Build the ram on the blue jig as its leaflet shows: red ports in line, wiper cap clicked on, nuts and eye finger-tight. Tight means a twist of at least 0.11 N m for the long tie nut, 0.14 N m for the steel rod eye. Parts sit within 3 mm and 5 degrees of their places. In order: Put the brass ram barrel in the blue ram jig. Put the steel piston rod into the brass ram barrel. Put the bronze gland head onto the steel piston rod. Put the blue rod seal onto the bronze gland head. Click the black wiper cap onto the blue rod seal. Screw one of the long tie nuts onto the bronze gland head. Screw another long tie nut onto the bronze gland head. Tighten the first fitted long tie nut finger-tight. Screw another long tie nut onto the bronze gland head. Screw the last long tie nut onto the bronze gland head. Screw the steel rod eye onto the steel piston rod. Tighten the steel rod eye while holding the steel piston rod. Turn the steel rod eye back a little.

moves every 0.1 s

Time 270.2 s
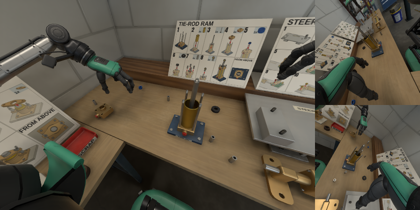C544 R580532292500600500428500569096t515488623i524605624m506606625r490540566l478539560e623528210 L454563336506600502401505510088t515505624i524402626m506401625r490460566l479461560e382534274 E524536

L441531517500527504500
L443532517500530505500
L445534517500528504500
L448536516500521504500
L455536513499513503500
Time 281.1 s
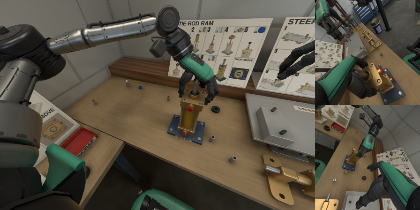C544 R580532292500600500428500569096t515488623i524605624m506606625r490540566l478539560e623528210 L528559315497600499409498541066t516494625i523414626m506414625r490457556l478458551e426516313 E524536

L499505499e500500500
L500501498e500500500
hold
L500498499
hold
L500501499t502463494i499518499m499518497
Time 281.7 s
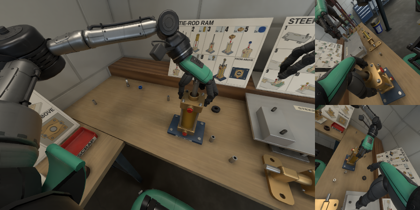C545 R580532291500600500428500569096t515488623i524605624m506606625r490540566l478539560e623527210 L528561315497600499409498541066t516494625i523414626m506414625r490457556l478458551e426516313 E524536

L500500499t500487500i500506500m500506499
L500498499t500501500i500499500m500499500
Lt500501500i500499500m500499500
Lt500501500i500498500m500498500
Lt500501500i500497500m500498500
Lt500504499i500494500m500495500r500501501l500501501
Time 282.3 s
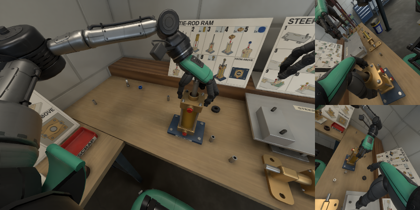C544 R580532291500600500428500569096t515488623i524605624m506606625r490540566l478539560e623527210 L528560315497600499409498541072t515498624i524411626m506411625r490457556l478458551e426516313 E524536

Lt500509499i500489500m500490500r500500503l500500503
Lt500506500i500492500m500492500r500502506l500501504
Lt500502501i500498500m500497500r500501503l501502506
Lt500498501i500503500m500501500r500502504
Lt500498500r500502504l500500502
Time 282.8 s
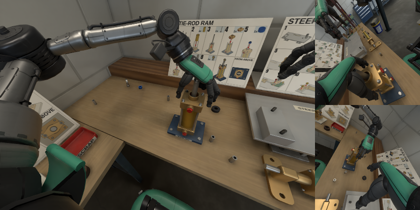C544 R580532291500600500428500569096t515488623i524605624m506606625r490540566l478539560e623527210 L528560315497600499409498541087t515504625i524403626m506403626r490459561l478460557e426516313 E524536

Ll500500502
L500500500r500500502
Lr500499502
Ll501501501
hold
L500493500
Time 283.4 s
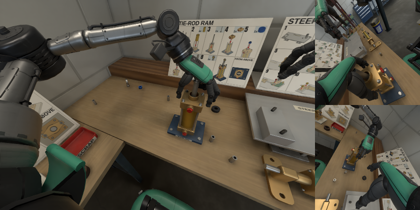C544 R580532291500600500428500569096t515488623i524605624m506606625r490540566l478539560e623527210 L528560315497600499409498541085t515503624i524404626m506404626r490460566l479461560e426516313 E524536

L500482500
L500471500e502487497
L500465499e503485497
L500462499e505485497
L500461499e505486497
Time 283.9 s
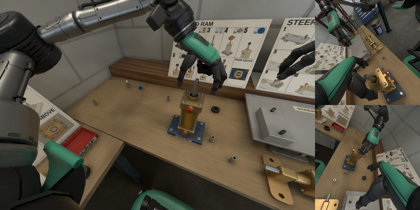C544 R580532292500600500428500569096t515488623i524605624m506606625r490540566l478539560e623527210 L528545315497600499409498541085t515503624i524404626m506404626r490460566l479461560e427510312 E524536

L498463502500499500500t500493500i500504500m500505500e504488497
L496465505500496500500t500488500i500510500m500511500e501488496
L489477513500494500500t500487500i500510500m500512500e493493495
L480490525500492500500t500488500i500510500m500512500
L471505538500487500500t500489500i500510500m500512500
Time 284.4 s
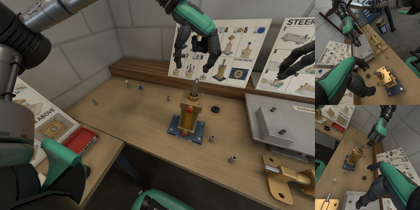C544 R580532292500600500428500569096t515488623i524605624m506606625r490540566l478539560e623528210 L522533323498600499405498532054t515487624i524417626m506419626r490460566l479461560e426507310 E524536

L465517546500481500500t500497500i500510500m500505500
L463526549501478500500t500498500i500505500m500505500e469514490
L463530548501479500500t500498500i500503500e472515490
L464531547501481500500t500497500e477514491
L465534547501483500500t500494499i500505499m500504499r500500499l500500499
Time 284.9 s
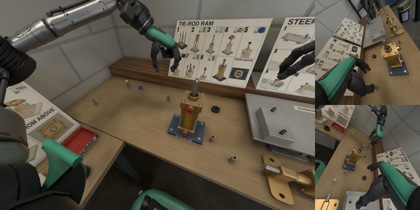C544 R580532292500600500428500569096t515488623i524605624m506606625r490540566l478539560e623528210 L504547347499600498400498497041t515482624i524425626m506426626r490460566l479461560e412514306 E524536

L465534546501485500500t500498500i500501500m500500499r500500499
L465535546501485500500i500499500m500499500r500501500
L465535546501485500500r500500501
L465535546501485500500l500500501e495510499
L465535546501484500500e499508501
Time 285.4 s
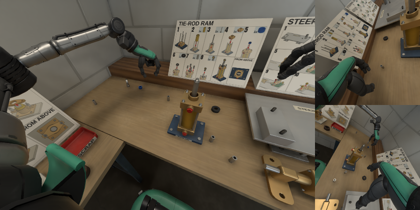C544 R580532291500600500428500569096t515488623i524605624m506606625r490540566l478539560e623527210 L486565370499600498404499471040t515480624i524426626m506426625r490460566l479461560e407521305 E524536

L466535545501483500500e500509501
L466537544501481500500e503510504
L467539544502479500500e505510505
L468540543502481500500e508512506
L470542540501487500500e515516511
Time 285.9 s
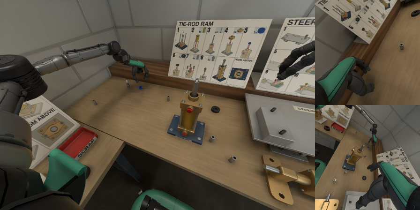C544 R580532292500600500428500569096t515488623i524605624m506606625r490540566l478539560e623528210 L470585393500600499419499442040t515480624i524426626m506426625r490460567l478461560e409527307 E524536

L477539532501492500500e516515510
L486532520501495500500
L494520510501497500500
L498508503501498500500
hold
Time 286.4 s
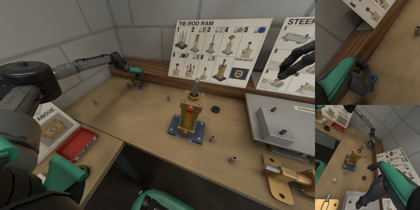C544 R580532292500600500428500569096t515488623i524605624m506606625r490540566l478539560e623528210 L464597400500600499423500436040t515480624i524426626m506426625r490460567l478461560e415532310 E524536

L501499500
hold
hold
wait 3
L501499500
hold
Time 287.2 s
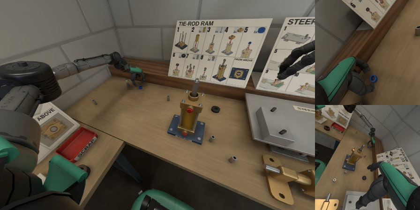C544 R580532292500600500428500569096t515488623i524605624m506606625r490540566l478539560e623528210 L464597400500600500423500436040t515480624i524426626m506426625r490460567l478461560e415532310 E524536

hold
hold
L499503499
L499507499
L500511499
L500513500
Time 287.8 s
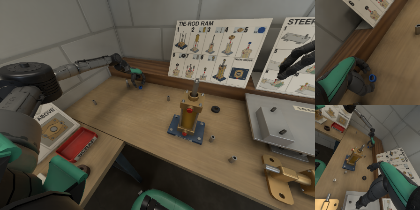C544 R580532292500600500428500569096t515488623i524605624m506606625r490540566l478539560e623528210 L464599400500600500423500436040t515480624i524426626m506426625r490460567l478461560e415533310 E524536

L500513500
L500510500
hold
hold
hold
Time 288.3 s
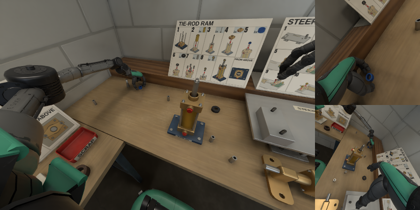C544 R580532292500600500428500569096t515488623i524605624m506606625r490540566l478539560e623528210 L464604400500600500423500436040t515480624i524426626m506426625r490460567l478461560e416535311 E524536

Lt500495500i500506500m500505500
hold
Lt500495500i500506500m500505500
Lt500496500i500506500m500505500
Lt499496500i500506500m500505500
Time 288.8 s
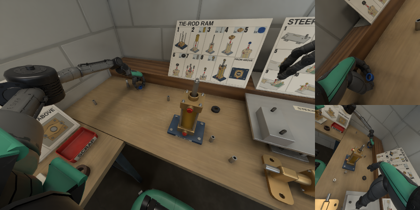C544 R580532292500600500428500569096t515488623i524605624m506606625r490540566l478539560e623528210 L464603400500600500423500436025t516474624i524434626m506433625r490460567l478461560e416535311 E524536

Lt499496500i500506500m500505500
Lt500496500i500506500m500505500
Lt500501500i500501500m500505500
Lt501495499i500503499m500502499r500500499l500500499
Lt501489497i499505498m500503498r500500497l501499498
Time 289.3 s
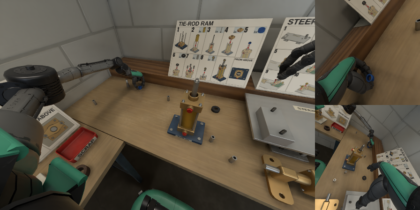C544 R580532292500600500428500569096t515488623i524605624m506606625r490540566l478539560e623528210 L464603400500600500423500436021t515473625i524438626m506438626r490460566l478461559e416535311 E524536

Lt501487497l501500497
Li499505498r500500497l501499497
Li499507498m500505498r500500497
Lt501489497r500500497l501500498
Lt501488497r500500497l500500498
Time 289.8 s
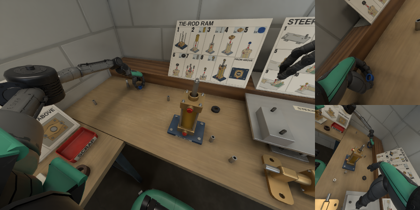C544 R580532292500600500428500569096t515488623i524605624m506606625r490540566l478539560e623528210 L464603400500600500423500436019t515472624i524438626m506437625r490460561l479460555e416535311 E524536

Lr500500497l500500498
Lt502488497m500506498l500500498
L500495500t502487497r500499497l500499498
L500488500l500499498
L504477494i498508498
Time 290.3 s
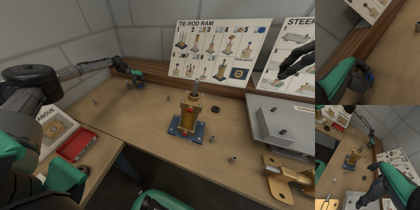C544 R580532292500600500428500569096t515488623i524605624m506606625r490540566l478539560e623528210 L464600400500600500423500436019t515472624i524438626m507437625r490459557l479459552e415534310 E524536

L510467485r499499499l500499499
L519460475e482479489
L525458466t502485496m499507497r500499499e481478487
L529460460r500498499e481482485
L531461458e485487488
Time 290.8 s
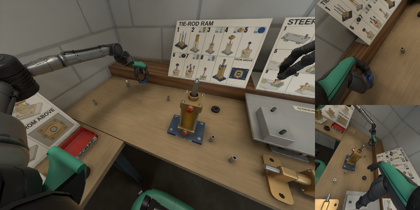C544 R580532292500600500428500569096t515488623i524605624m506606625r490540566l478539560e623528210 L475581385499600501423500436019t515472624i524438626m506438625r490457556l478458551e406526305 E524536

L532462458499501499500e489488490
L532464457e492489492
L532464457e496489494
L533465456e500487497
L533466456
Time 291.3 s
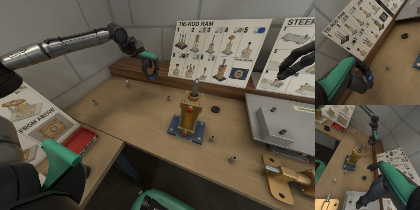C544 R580532292500600500428500569096t515488623i524605624m506606625r490540566l478539560e623528210 L492563363500600501423501436019t515472624i524438626m506438625r490457556l478458551e403520301 E524536

L533465456
L533466456
L533465456
L533467456e515478504
L533468455e519475504
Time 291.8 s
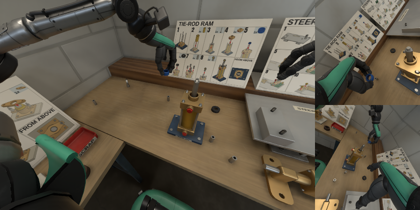C544 R580532292500600500428500569096t515488623i524605624m506606625r490540566l478539560e623528210 L508546341500600501423501436019t515472624i524438626m506438625r490457556l478458551e407511302 E524536

L534468455e521474504
L534470454e525474504
L533475456e526473502
L530482458
L524491467
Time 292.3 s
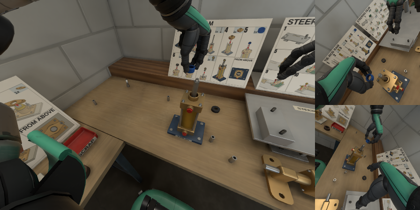C544 R580532292500600500428500569096t515488623i524605624m506606625r490540566l478539560e623528210 L524533319500600501423500436019t515472624i524438626m506438625r490457556l478458551e419498303 E524536

L515503480
L507508491
hold
hold
hold
L500500500
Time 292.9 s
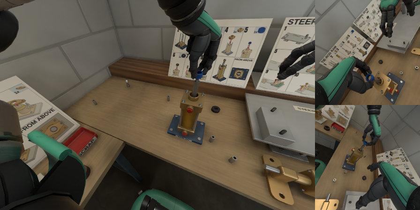C544 R580532292500600500428500569096t515488623i524605624m506606625r490540566l478539560e623528210 L527535315500600500423500436019t515472624i524438626m506438625r490457556l478458551e423496304 E524536

L500501500499500499500
L500501501497500499500
L500502501496500498500
L500504501496500498500
L500508501497500499500
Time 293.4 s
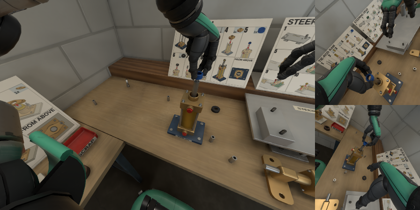C544 R580532292500600500428500569096t515488623i524605624m506606625r490540566l478539560e623528210 L527536315502600496423499436019t515472624i524438626m506438625r490457556l478458551e422498304 E524536

L500512500t501485496i499509497m500506498
L500516500
L500521500e498505502
L500523500e499504502
L500524500e500504502
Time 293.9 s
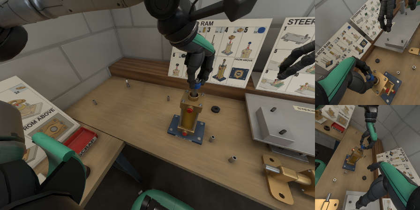C544 R580532292500600500428500569096t515488623i524605624m506606625r490540566l478539560e623528210 L528545316502600495423498436019t514472624i524439626m506437625r490457556l478458551e421500306 E524536

L500521500
L500516500
L500509500
hold
hold
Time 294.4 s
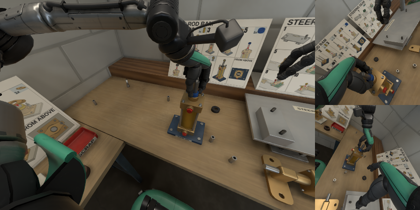C544 R580532292500600500428500569096t515488623i524605624m506606625r490540566l478539560e623528210 L528552316503600495423499436019t514472624i524439626m506438625r490457556l478458551e421502307 E524536

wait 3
L499501500
hold
hold
Lt501492498i499504499m500503499
Lt500501500i500501500m500501500
Li500499500m500499500
Lt500501500i500498500m500498500
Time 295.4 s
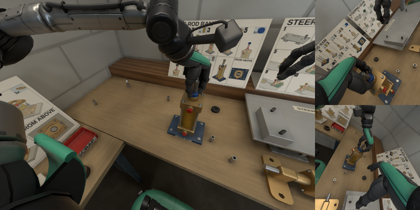C544 R580532292500600500428500569096t515488623i524605624m506606625r490540566l478539560e623528210 L528552316503600495423499436022t514474625i524437626m506437625r490457556l478458551e421502307 E524536

Lt500501500i500498500m500497500
Lt500502500i500497500m500496501
Lt500507500i500491500m500490501r500502504l500502502
Lt500505500m500489501r500501503l501502503
Lt501502500i499495499r500502506l501502505
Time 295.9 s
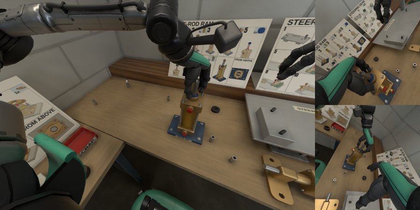C544 R580532292500600500428500569096t515488623i524605624m506606625r490540566l478539560e623528210 L527553316502600495423498436037t514479625i524428626m506426626r490458559l479460554e421503307 E524536

L500499500m500499500r500501505l500500504
Lm500502500r500500504l500500502
Lr500500502l500500502
Lr500500502l501501502
Ll500500502
Lr500500502
Ll500500501
